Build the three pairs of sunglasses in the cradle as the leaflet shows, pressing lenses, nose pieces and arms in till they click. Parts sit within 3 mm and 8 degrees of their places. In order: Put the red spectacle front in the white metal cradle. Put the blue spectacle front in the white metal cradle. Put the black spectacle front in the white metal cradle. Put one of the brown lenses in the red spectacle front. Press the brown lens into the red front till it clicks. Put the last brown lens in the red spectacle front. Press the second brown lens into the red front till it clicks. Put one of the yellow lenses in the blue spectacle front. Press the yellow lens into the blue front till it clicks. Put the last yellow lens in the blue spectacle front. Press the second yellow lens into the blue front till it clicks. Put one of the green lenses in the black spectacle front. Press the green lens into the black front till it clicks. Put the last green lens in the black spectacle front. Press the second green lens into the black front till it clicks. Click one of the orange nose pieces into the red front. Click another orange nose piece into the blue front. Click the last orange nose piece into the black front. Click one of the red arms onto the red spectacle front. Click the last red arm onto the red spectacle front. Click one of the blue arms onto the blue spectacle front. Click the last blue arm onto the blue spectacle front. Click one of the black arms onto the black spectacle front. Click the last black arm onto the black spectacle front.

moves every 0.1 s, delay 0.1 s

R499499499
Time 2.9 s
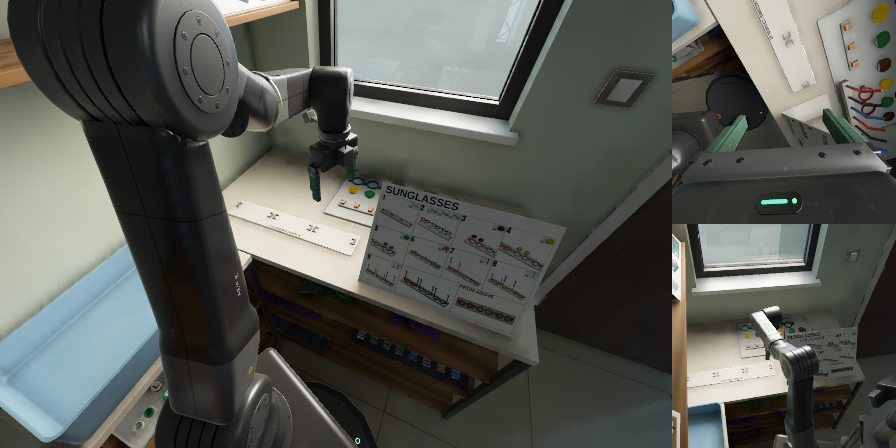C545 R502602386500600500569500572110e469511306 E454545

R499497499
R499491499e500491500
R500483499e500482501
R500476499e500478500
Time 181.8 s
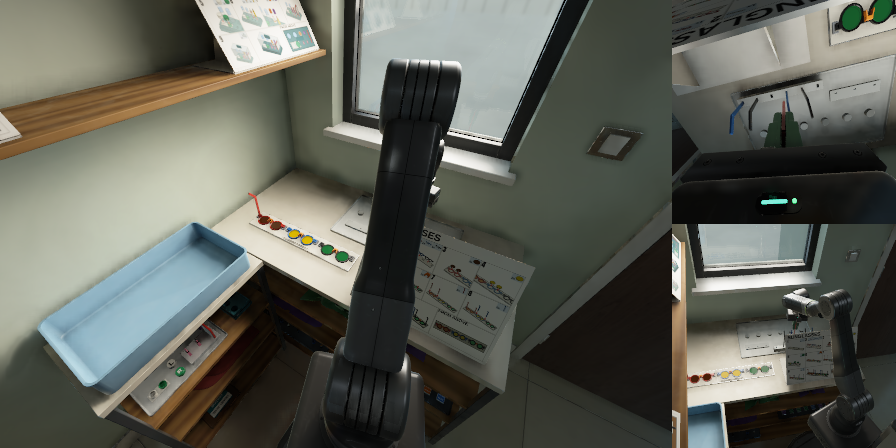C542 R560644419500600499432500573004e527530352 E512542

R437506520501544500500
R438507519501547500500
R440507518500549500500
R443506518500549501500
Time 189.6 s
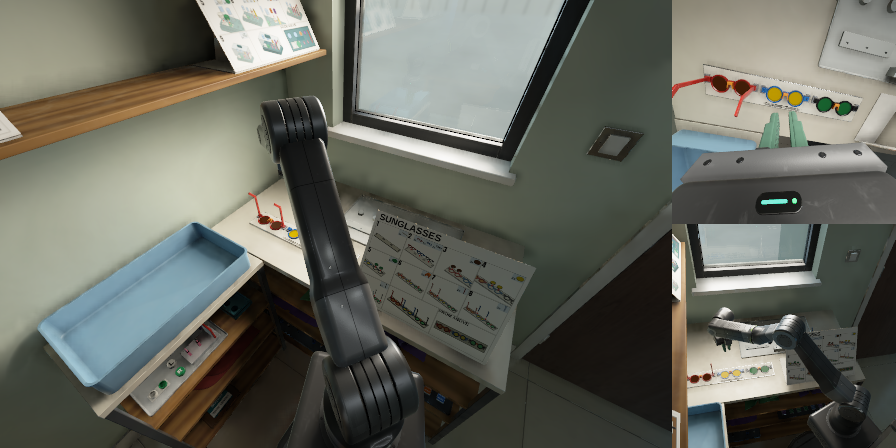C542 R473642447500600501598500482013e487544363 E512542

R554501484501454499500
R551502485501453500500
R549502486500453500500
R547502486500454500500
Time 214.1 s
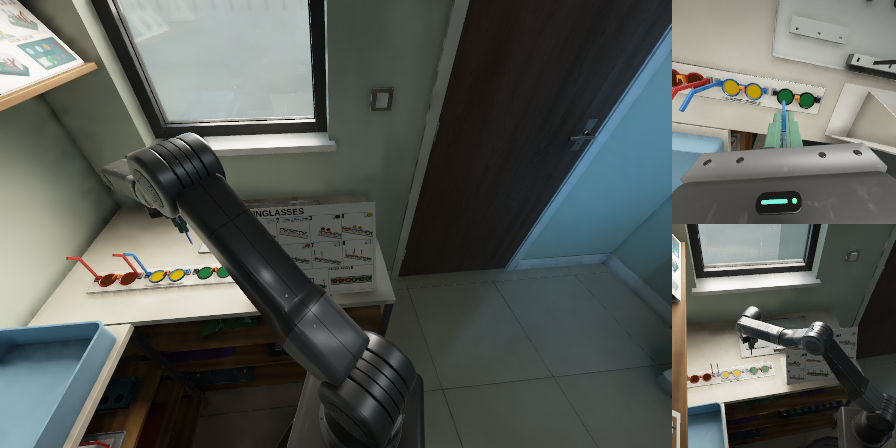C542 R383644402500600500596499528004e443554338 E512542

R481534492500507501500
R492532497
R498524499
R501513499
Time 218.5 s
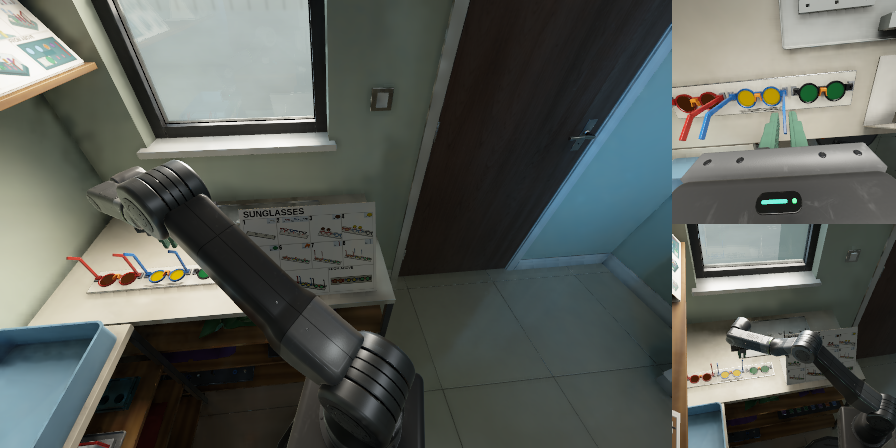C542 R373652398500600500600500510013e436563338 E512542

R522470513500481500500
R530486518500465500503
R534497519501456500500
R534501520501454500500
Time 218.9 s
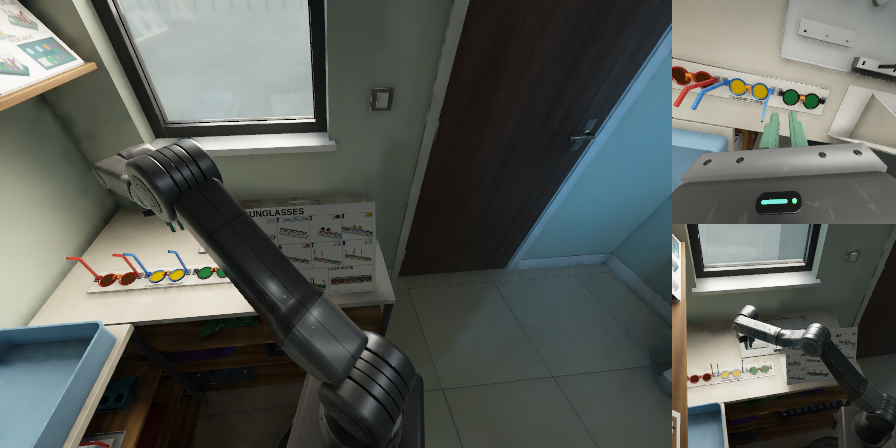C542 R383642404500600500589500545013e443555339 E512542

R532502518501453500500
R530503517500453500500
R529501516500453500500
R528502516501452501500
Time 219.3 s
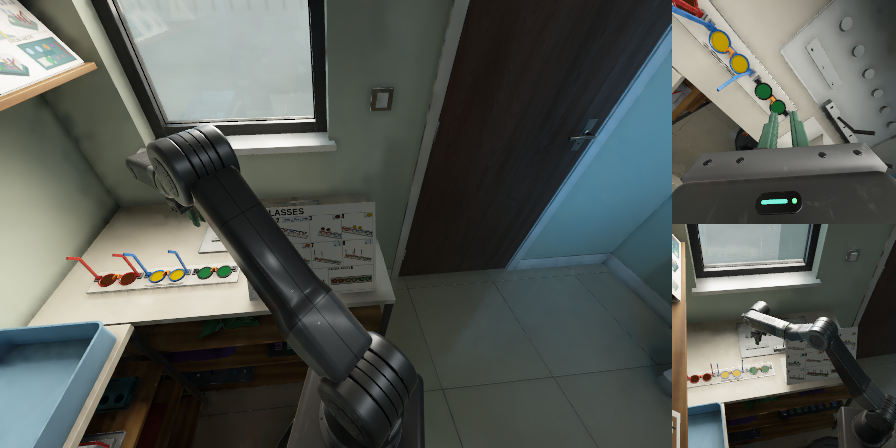C542 R397643412499600500539500592016e450551343 E512542

R527502515501452501503
R527502515500453501500
R527501516500453500500
R528501516500453500500
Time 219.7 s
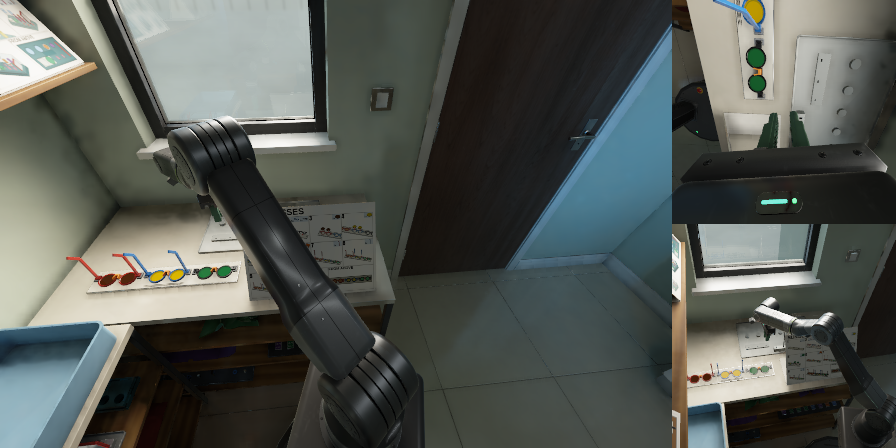C542 R410644420498600499460500592016e457549349 E512542

R529502516500453501500
R530502516500453501500
R531502517500452500500
R532503518500453500503
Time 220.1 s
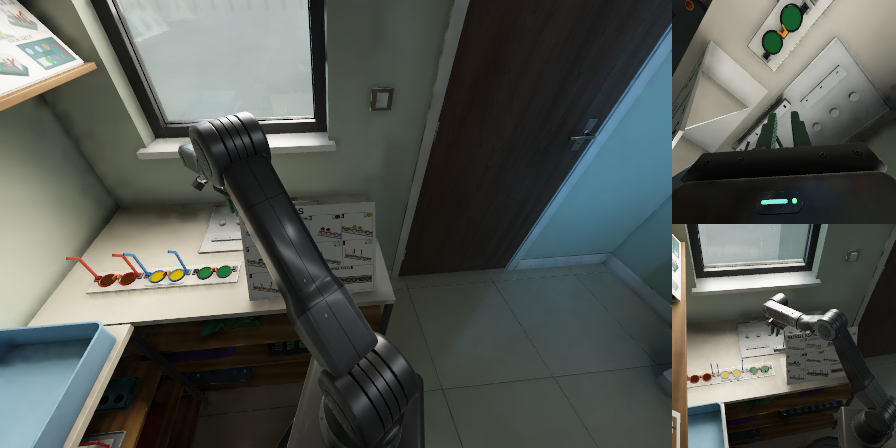C542 R421645427498600497414500551019e461549352 E512542

R532506518500456500500
R530508516500462500500
R523513512500477500500
R516515508500492500500
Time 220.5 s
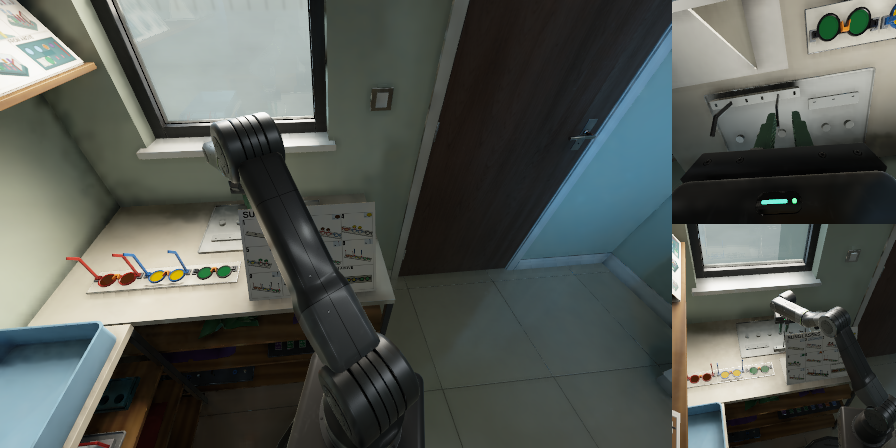C542 R434649435500600496400500494022e466551358 E512542

R508510503
hold
hold
hold
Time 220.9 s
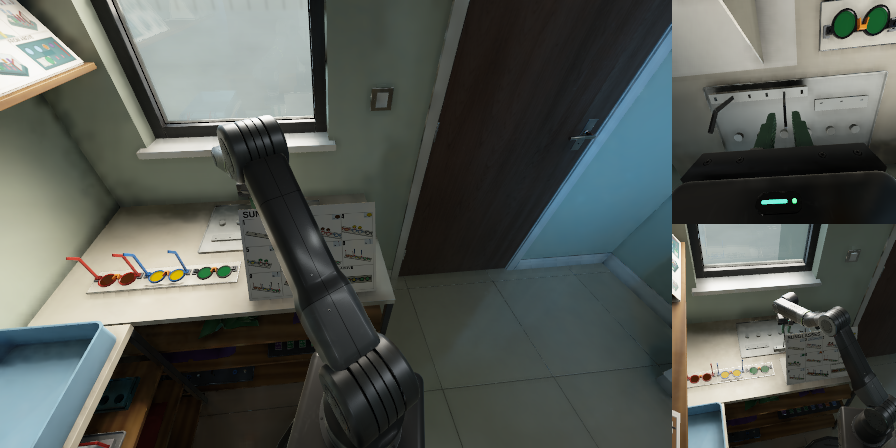C542 R437653436500600496400500491022e467553361 E512542

hold
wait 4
R501508500499500500500
R501519501498500500500
R501528500
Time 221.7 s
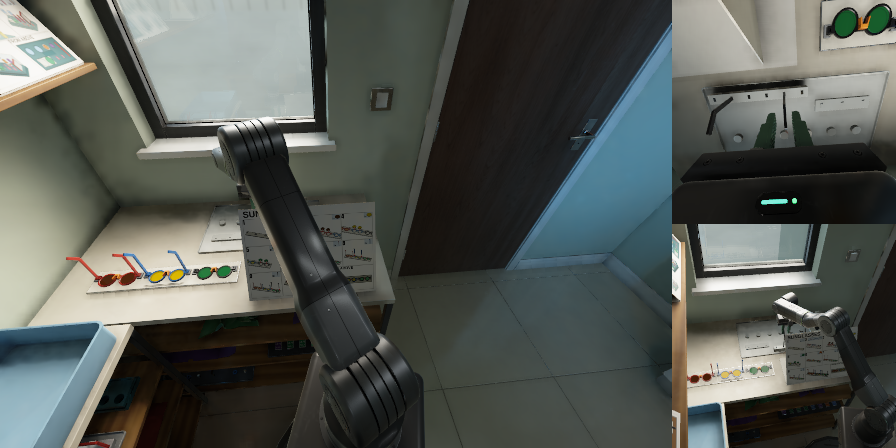C542 R437655437501600495400500491022e467554361 E512542

R500532497
R500532496
R501529497
R501522498
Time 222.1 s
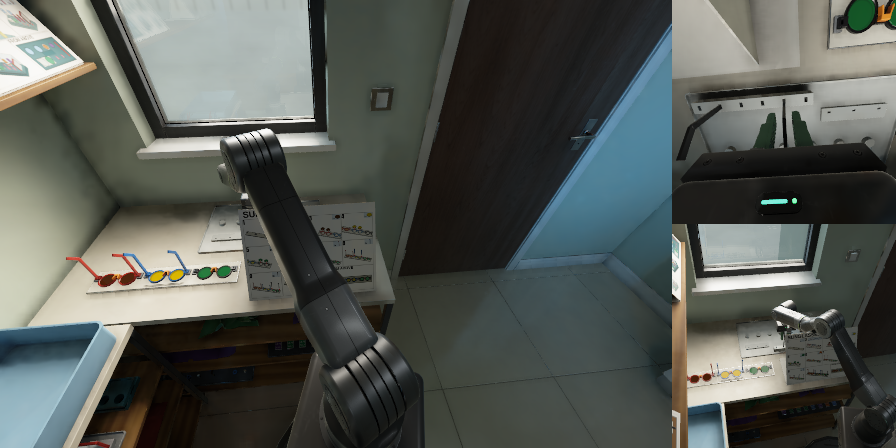C542 R437669436501600494400500491022e465561365 E512542

R501515498
R500507498
hold
R501499499
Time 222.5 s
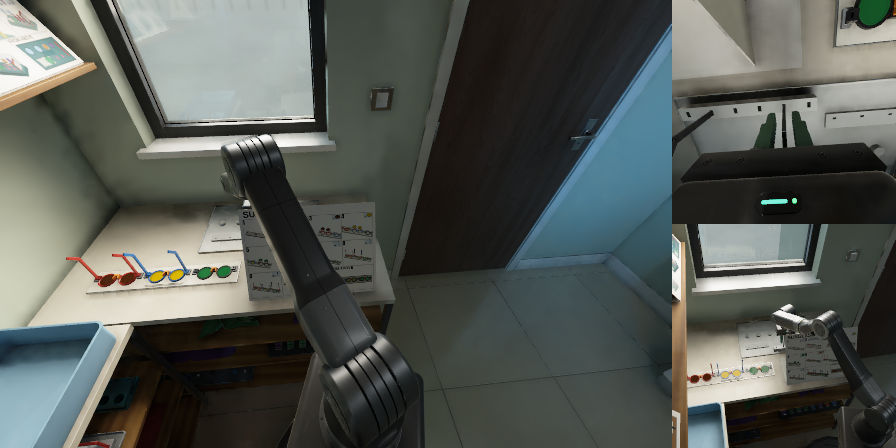C542 R437675436500600494400500491022e464565366 E512542

R501498499500500500478
hold
hold
hold
hold
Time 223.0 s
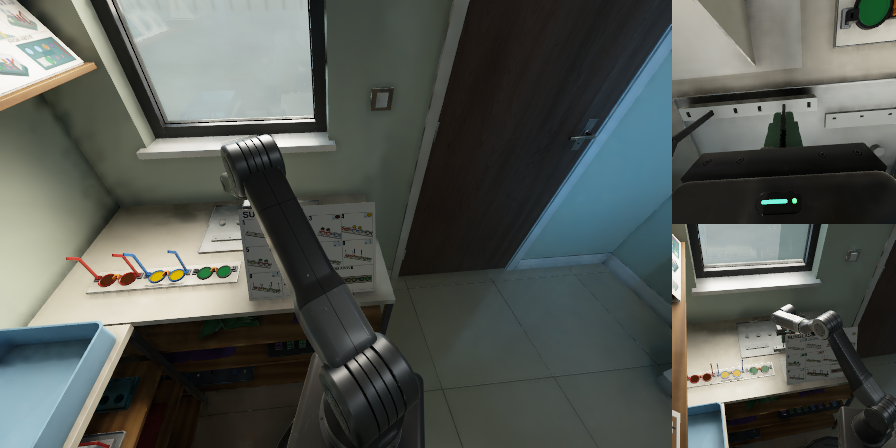C542 R437675436501600494400500491004e464565366 E512542

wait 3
R501490499502500500500
R501479498504500501500
R501470497504500501500
R499467497502501500500
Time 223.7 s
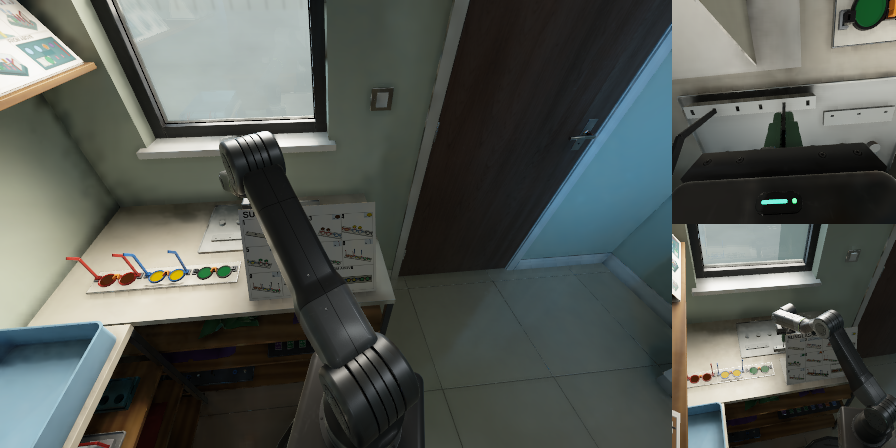C542 R437671435500600497400500491004e465561364 E512542

R492465497501505499500
R484467495500512500500
R475478491500524500500
R469490488500536500500
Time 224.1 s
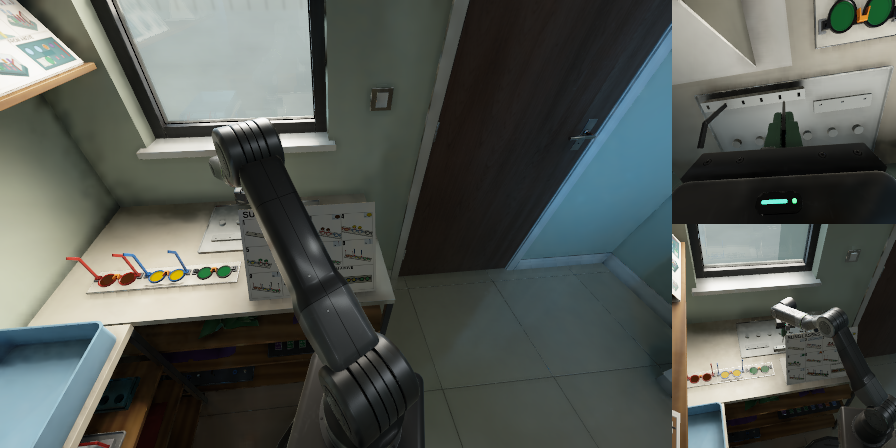C542 R432655434500600499400500505004e464553358 E512542

R467498487500542500500
R469499487500545500500
R471499487500546500500
R474500487500546500500
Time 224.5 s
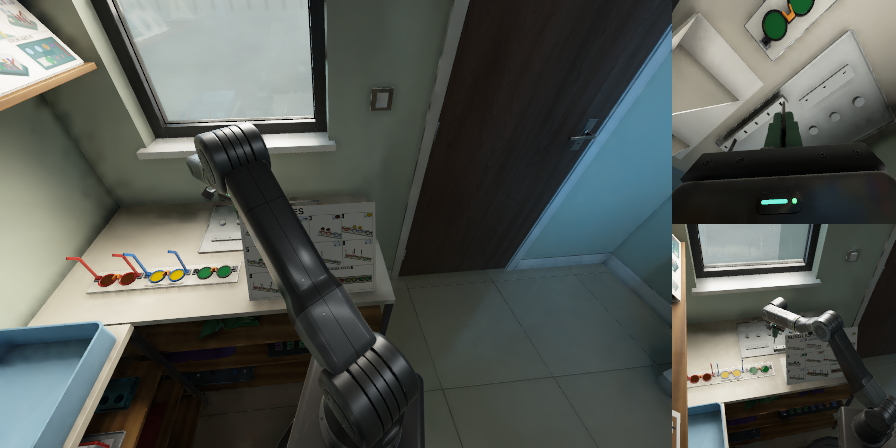C542 R419655429500600499417500556004e459555356 E512542

R476500486500546500500
R477500485500546500500
R477499485500545500500
R477499484500545500500
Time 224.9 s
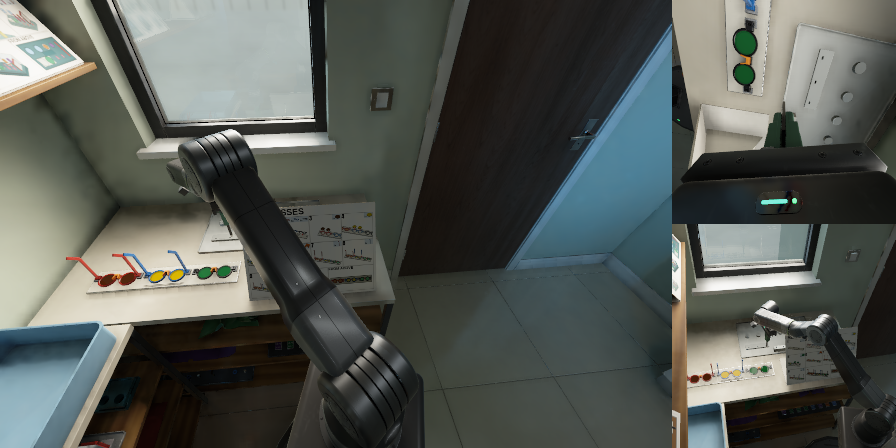C542 R408655424500600499473500596004e453557353 E512542

R478499483500546500500
R478499481500546500500
R478500480500546500500
R477500478500546500500
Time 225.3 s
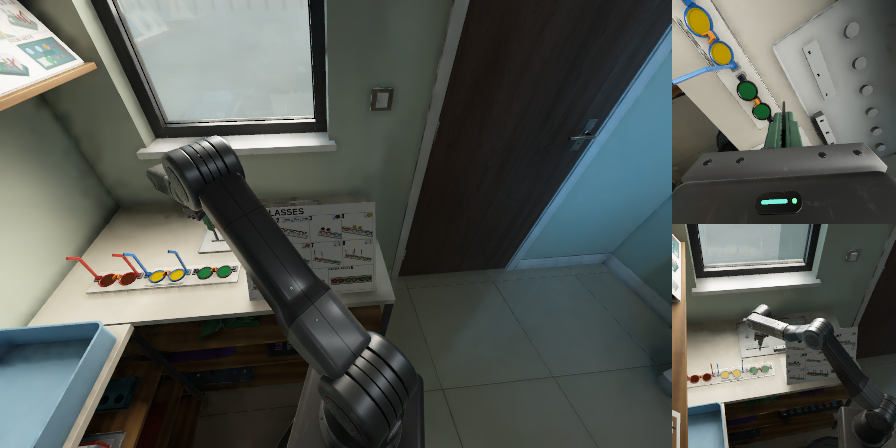C542 R398655417500600500540500592004e448558348 E512542

R477500476500546500500
R477500474500546500500
R478502473500543500500
R480505474500538501500
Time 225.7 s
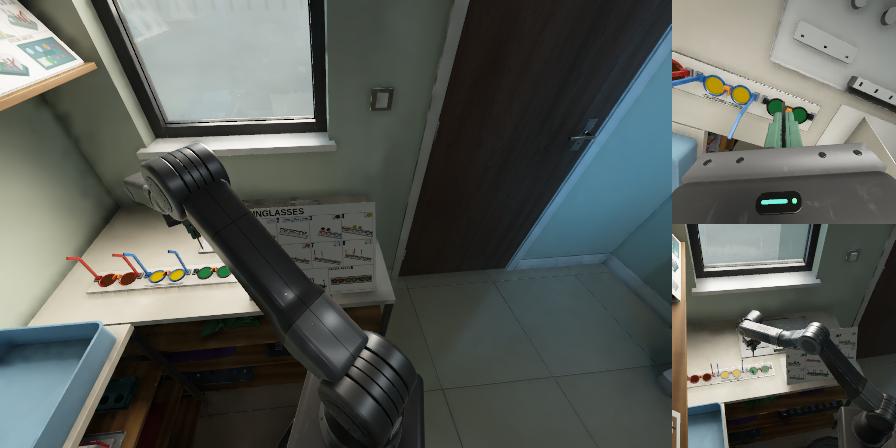C542 R387655407500600500589500545004e443559343 E512542

R485511481500523501500
R491515488
R497510494
R500502498500500500500
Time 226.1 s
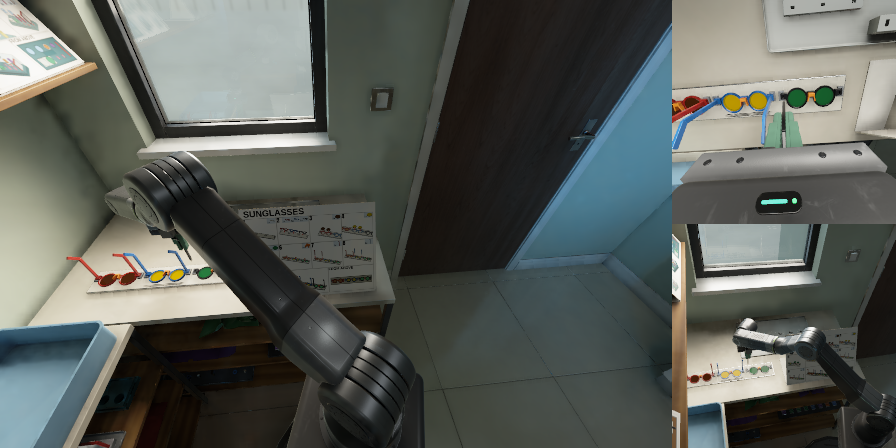C542 R380660399500600500599500510004e439560339 E512542

hold
hold
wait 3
R500499499500501500500
hold
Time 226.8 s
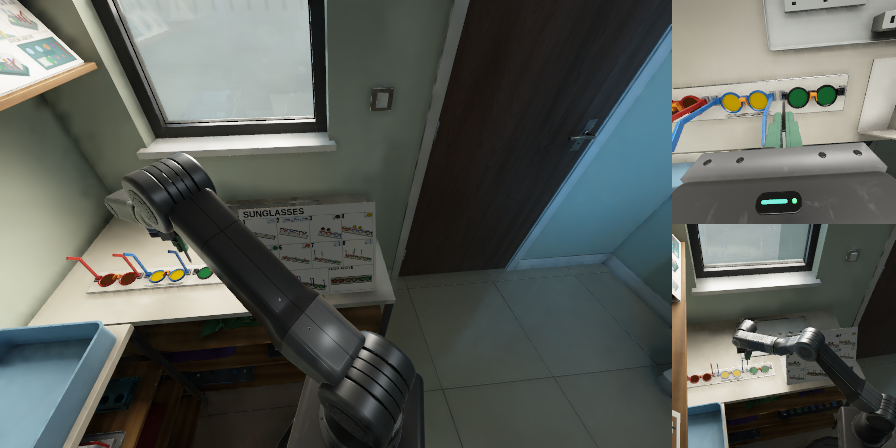C542 R380661399500600500599500510004e439561339 E512542

R501501499
R502510499
R501521499
R501521499
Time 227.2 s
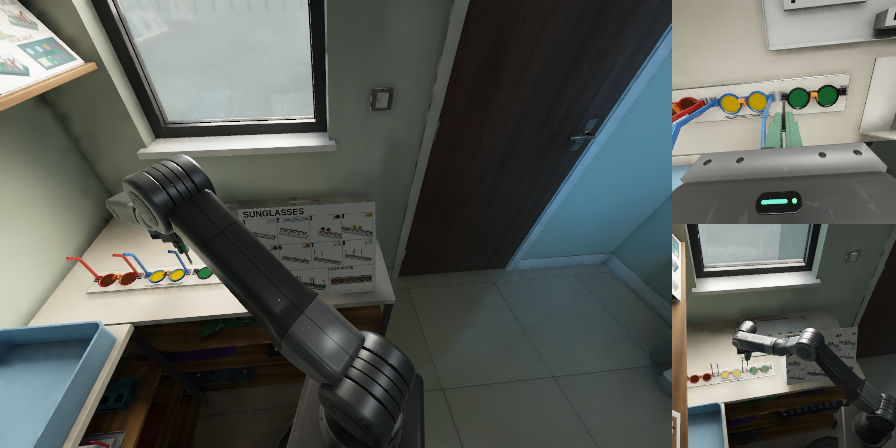C542 R380664399500600500600500509004e438562339 E512542

R501515499
R501509499
R501508499
R500506499
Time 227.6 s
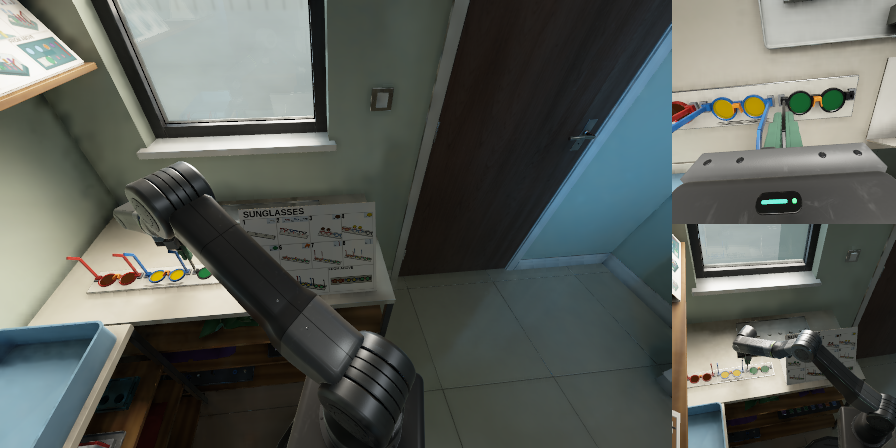C542 R380671398500600500600500510004e436566341 E512542

R500504499
hold
R501501500
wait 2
R501503500
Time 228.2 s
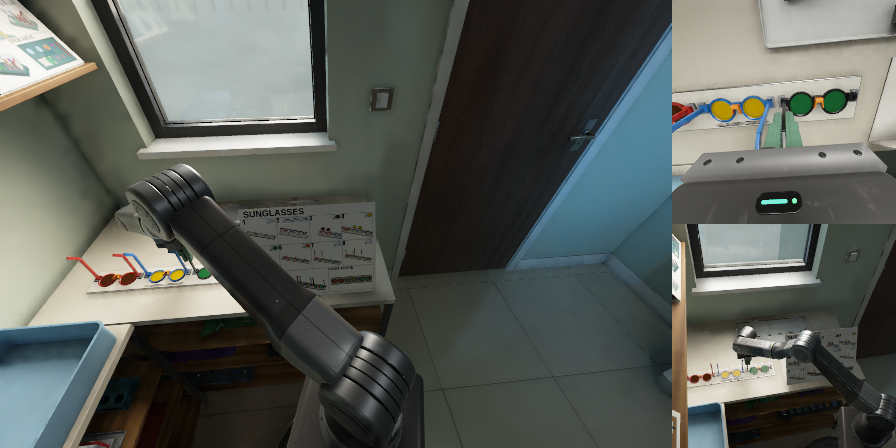C542 R380672398500600500600500510004e436567341 E512542

R501506499
R501508499
R501510500
hold
R501510500
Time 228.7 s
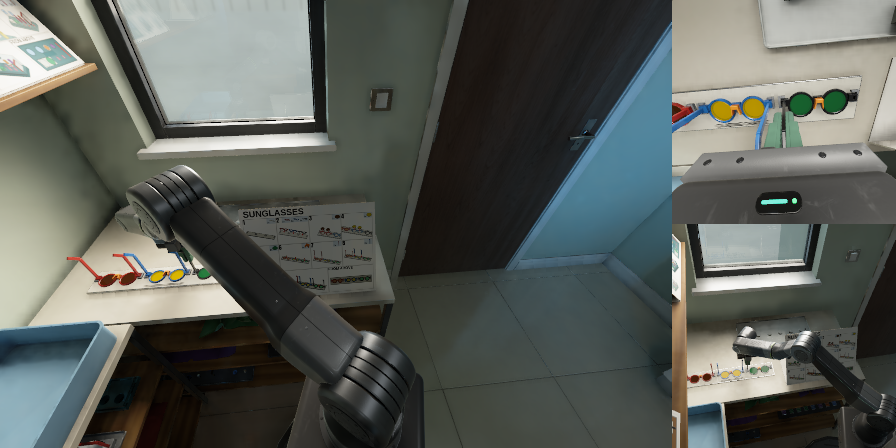C542 R380673399500600500600500510004e435567341 E512542

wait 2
R501505499
R501500499500500501510
R501499499500500501509
hold
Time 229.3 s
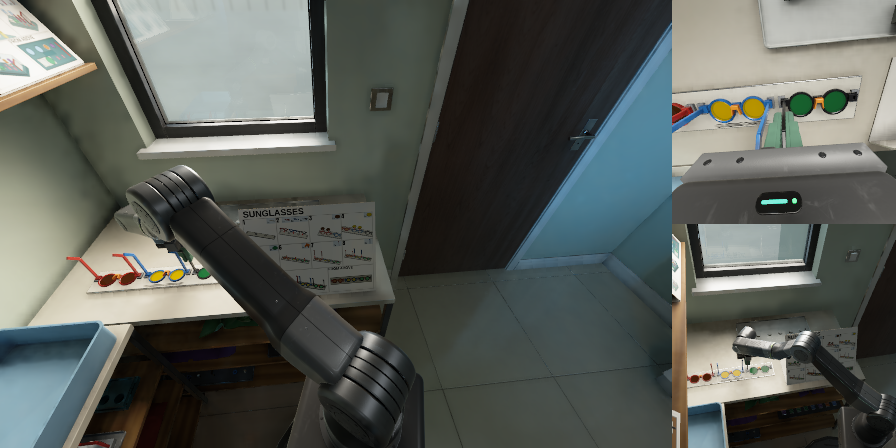C542 R380673398500600500600500510004e436567341 E512542

hold
hold
hold
hold
hold
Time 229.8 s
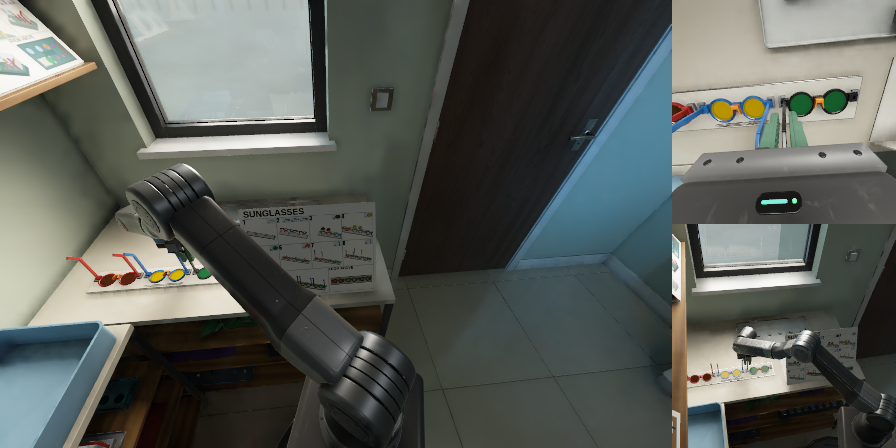C542 R380673398500600500600500509013e436567341 E512542

R501486500
R501471500
R501455499
R502446499
